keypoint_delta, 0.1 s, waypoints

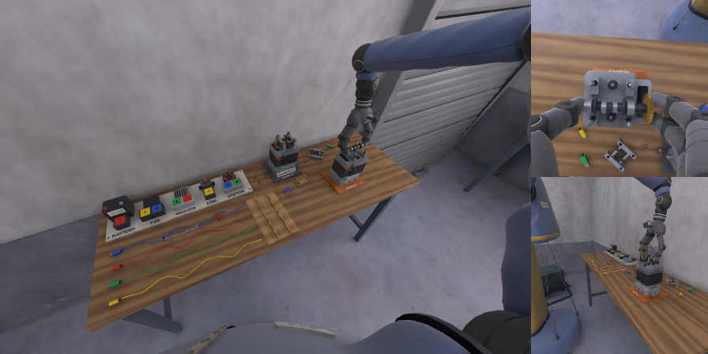R 404 578 715, 7 98 -21, -92 -2 -40, 89, tips 0 -59 177, 15 52 178, -15 52 178. Base. Head -4 47. Camera 799, 0 74 67, 100 0 0

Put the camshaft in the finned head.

R500511497487499494514500506t500516500i500487499m500487499 B500500500 E501500
